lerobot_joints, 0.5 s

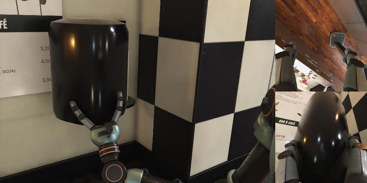R joints 10 13 92 55 57 9, 564 -442 1330, 40 -56 72, -87 -48 11, 126, tips 0 -76 145, 12 74 147, -12 76 146. L joints 28 112 103 -62 113 -77, 324 499 1449, 0 0 -100, 0 -100 0, 126, tips 0 75 145, 12 -74 147, -12 -74 147. Torso joints 879. Camera 301 339 1606, 16 -95 -28, -98 -18 4
{"right_j1.pos": 9.8, "right_j2.pos": 12.7, "right_j3.pos": 92.3, "right_j4.pos": 55.2, "right_j5.pos": 57.4, "right_j6.pos": 8.7, "right_grip.pos": 100, "right_thumb_x.pos": 0.0, "right_thumb_y.pos": -75.8, "right_thumb_z.pos": 145.2, "right_index_x.pos": 11.5, "right_index_y.pos": 73.7, "right_index_z.pos": 146.7, "right_middle_x.pos": -11.5, "right_middle_y.pos": 75.8, "right_middle_z.pos": 145.7, "left_j1.pos": 28.4, "left_j2.pos": 112.1, "left_j3.pos": 102.8, "left_j4.pos": -62.3, "left_j5.pos": 113.1, "left_j6.pos": -77.1, "left_grip.pos": 100, "left_thumb_x.pos": 0.0, "left_thumb_y.pos": 75.1, "left_thumb_z.pos": 145.4, "left_index_x.pos": 11.5, "left_index_y.pos": -74.1, "left_index_z.pos": 146.5, "left_middle_x.pos": -11.5, "left_middle_y.pos": -74.1, "left_middle_z.pos": 146.5, "t1.pos": 879.0}

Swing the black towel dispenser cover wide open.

{"right_j1.pos": 34.2, "right_j2.pos": 0.6, "right_j3.pos": 59.7, "right_j4.pos": 46.3, "right_j5.pos": 74.5, "right_j6.pos": -2.4, "right_grip.pos": 100, "right_thumb_x.pos": 0.0, "right_thumb_y.pos": -74.9, "right_thumb_z.pos": 145.6, "right_index_x.pos": 11.5, "right_index_y.pos": 73.6, "right_index_z.pos": 146.8, "right_middle_x.pos": -11.5, "right_middle_y.pos": 70.7, "right_middle_z.pos": 147.8, "left_j1.pos": 29.0, "left_j2.pos": 111.9, "left_j3.pos": 103.1, "left_j4.pos": -62.3, "left_j5.pos": 113.5, "left_j6.pos": -76.8, "left_grip.pos": 100, "left_thumb_x.pos": 0.0, "left_thumb_y.pos": 75.1, "left_thumb_z.pos": 145.4, "left_index_x.pos": 11.5, "left_index_y.pos": -74.1, "left_index_z.pos": 146.5, "left_middle_x.pos": -11.5, "left_middle_y.pos": -74.1, "left_middle_z.pos": 146.5, "t1.pos": 879.0}
